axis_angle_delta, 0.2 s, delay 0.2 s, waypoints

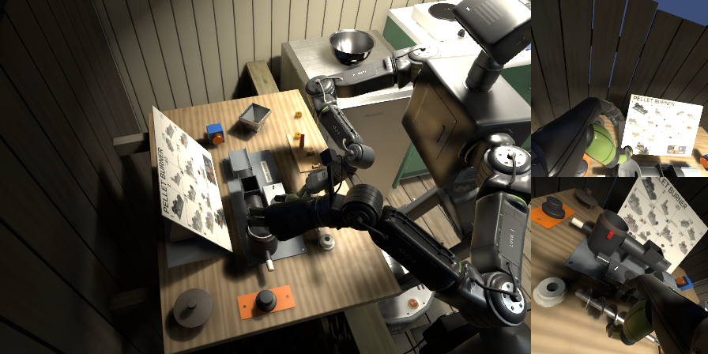R 406 41 52, -1 0 -100, 99 -11 -1, 46, tips 15 16 124, 24 77 125, 6 77 125, -10 40 66, -21 39 60. L 591 227 339, 28 -71 -64, -93 -37 0, 46, tips 15 -16 124, 23 -77 126, 6 -78 125, -10 -40 66, -22 -39 60. Base. Camera 651 668 970, -8 -63 -77, -99 14 0

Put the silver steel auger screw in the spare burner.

right position: 0.0 0.0 -3.1; rotation: 0.09 -0.29 0.95 0.3; gripper: 4.6; thumb: 0.0 0.0 0.0; index: 0.0 0.0 0.0; middle: 0.0 0.0 0.0; ring: 0.0 0.0 0.0; little: 0.0 0.0 0.0
left position: 0.0 0.1 0.0; rotation: 0.38 -0.42 -0.82 0.2; gripper: 4.7; thumb: 0.0 0.0 0.0; index: 0.1 -0.1 -0.1; middle: 0.0 -0.1 0.0; ring: 0.0 0.0 -0.1; little: 0.1 0.0 -0.1
base: 0.0 0.0 0.0
